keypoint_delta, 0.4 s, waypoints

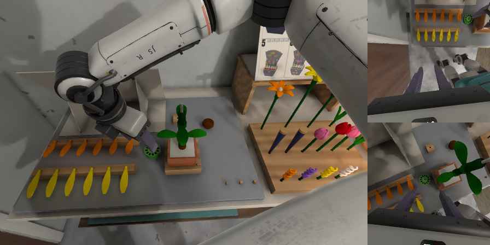R -120 403 277, 14 96 23, 87 -1 -49, 73. L -376 230 58, 0 100 0, 98 0 20, 38. Base. Head -22 49. Camera 1333, 0 76 65, 100 0 0

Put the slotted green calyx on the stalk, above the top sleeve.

R495593561533499512493501462 L500500500501499500501500500 B500500500 E500500
